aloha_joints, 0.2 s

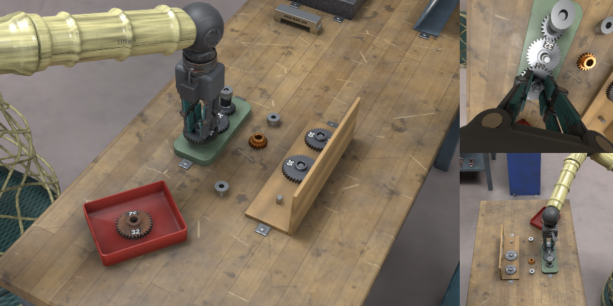R joints 120 15 63 93 -61 -72 -24, 739 80 69, 1 0 -100, 100 0 1, 23. Torso joints 517. Base. Camera 1270 -796 1042, -33 61 -72, 87 49 2
[2.102, 0.268, 1.094, 1.624, -1.059, -1.265, -0.424, 0.20, 0.517, 0.000, 0.000, 0.000]

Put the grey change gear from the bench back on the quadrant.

[2.101, 0.267, 1.093, 1.624, -1.059, -1.264, -0.423, 0.34, 0.517, 0.000, 0.000, 0.000]
